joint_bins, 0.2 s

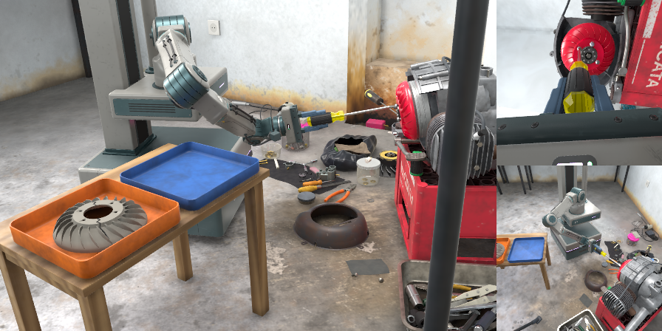R joints 67 96 39 124 -62 -77 33, 552 -54 395, 98 13 18, 19 -9 -98, 31. Torso joints 96. Base. Camera 745 -1589 952, -25 87 -42, 97 25 -6

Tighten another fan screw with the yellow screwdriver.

128 128 128 128 128 128 128 49 128 128 128 128
